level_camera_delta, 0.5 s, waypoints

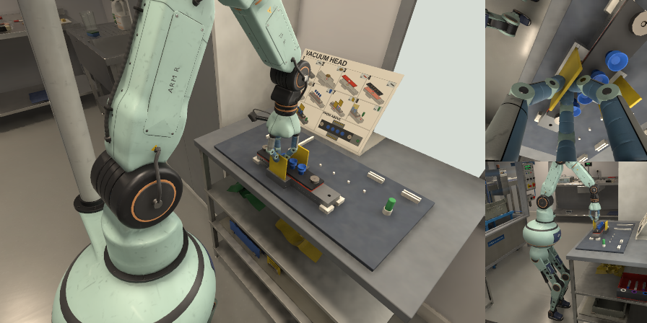R 100 486 641, -4 100 -1, 78 4 63, 0, tips 0 -9 147, 6 5 146, -6 4 146. Base. Camera 597, -1 62 79, 100 2 0

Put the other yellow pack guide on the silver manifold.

R500513500500500500508t500521487i489486491m512484488
